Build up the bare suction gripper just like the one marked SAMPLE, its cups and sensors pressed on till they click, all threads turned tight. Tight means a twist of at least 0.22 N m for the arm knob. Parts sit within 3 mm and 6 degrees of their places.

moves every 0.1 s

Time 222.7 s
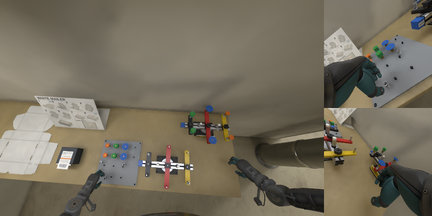C567 R611694236500600500458500591038t515520624i524573626m506574625r490540566e648560222 L404728220500600500493500400027t515474625i524432625m506432625r490460566e399605146

L499500501500500501500
hold
L500500500
hold
hold
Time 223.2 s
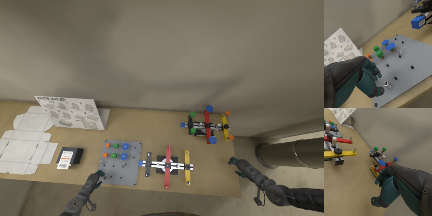C567 R611694237500600500458500591038t515520624i524573626m506574625r490540566e648560222 L403728220499600500493500400027t515474625i524432625m506432625r490460566e398605147

L505506499500500499500
L509512498
L508517498e517516500
L503517500e514516503
L500513500e515514501
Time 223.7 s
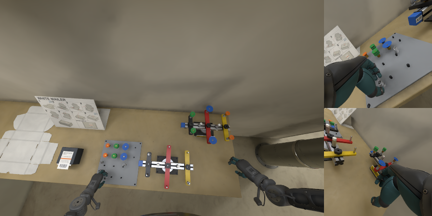C567 R611694237500600500458500591038t515520624i524573626m506574625r490540566e648561222 L406734220500600500493500400027t515474625i524432625m506432625r490460566e405611146

L502509499e512510500
Le506504500
hold
hold
Lt500494500i500505500m500506500
L500501500t500497500i500502500m500501500
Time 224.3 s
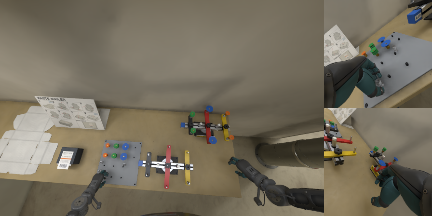C567 R611694237500600500458500591038t515520624i524573626m506574625r490540566e648561222 L406736220500600500493500400027t515474625i524433625m506432625r490460566e409614146

Lt500495499m500502500r500500498
L500500500t500495500i500505500m500505500r500500501
Li500504500m500505500r500500501
Li500505500m500505500r500500501
Lt500498500i500503500
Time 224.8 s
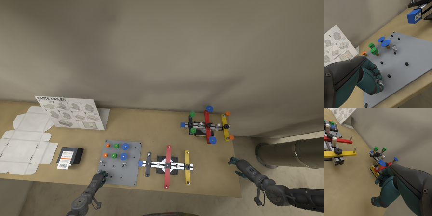C567 R611694237500600500458500591038t515520624i524573626m506574625r490540566e648561222 L406736220500600500493500400013t515467625i524439625m506439625r490460566e409614146

Lt500496498m500502499r500500499
L500498500i499501499r500500497
L504490502t500495499i499502499m500503499
L512481505500502500500r500500497
L526476510500504500500r500499498
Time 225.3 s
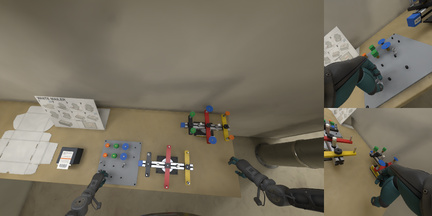C567 R611694237500600500458500591038t515520624i524573626m506574625r490540566e648561222 L407733220500600500492500400011t515466624i523441625m506439625r490460563e402609147

L539475513500506500500r500499498
L545475513500506499500
L548476512500507499500
L549477512500507500500
L548477514500507500500e491505519
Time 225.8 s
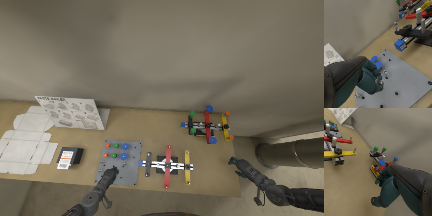C567 R611694237500600500458500591038t515520624i524573626m506574625r490540566e648561222 L432719227500600500480500402010t515466625i523441625m506439625r490459561e382602163

L548477513500507499500e496509515
L548476513500507499500e500512514
L547476514500507500500e504515513
L548476514500507500500e508519511
L548477514500507499500e511522509
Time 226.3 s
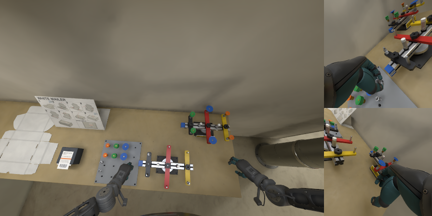C567 R611695237500600500458500591038t515520624i524573626m506574625r490540566e648561221 L457706233500600500468500405010t515466625i523441625m506439625r490459561e383610170

L548477514500507499500
L549477514500507500500
L550478514500507500500
L550480513500507499500e529532511
L550483514500507499500e534532511
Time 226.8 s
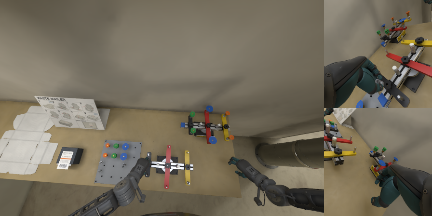C567 R611694237500600500458500591038t515520624i524573626m506574625r490540566e648560222 L480695240500600500457500410010t515466625i523441625m506439625r490459561e394624176

L551487514499507500500e538532515
L552492515500507500500e541531519
L552497515500507499500i500501500m500504498r500500499e542528520
L552501514500508499500e543525522
L552503515500508500500e544521524
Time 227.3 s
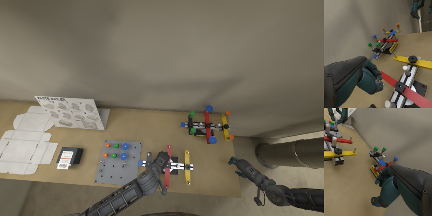C567 R611694237500600500458500591038t515520624i524573626m506574625r490540566e648560222 L510691248501600500444500417010t515466625i524441625m507440625r490459561e416640185

L553503514500507500500e546517522
L553503514500507499500e553512511
L552503514500508499500e558508501
L550503513500507499500e557504500
L545503512500506500500e549500504
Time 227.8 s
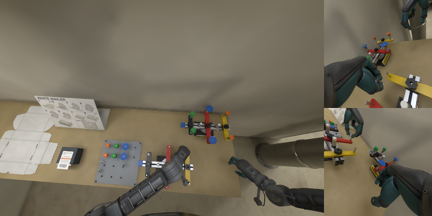C567 R611694237500600500458500591038t515520624i524573626m506574625r490540566e648560222 L538693256501600500434500425010t515466625i524441625m507440625r490459560e444646191

L530506508500504500500e532499505
L516509504500503500500e516499504
L504508501
L501503501
hold
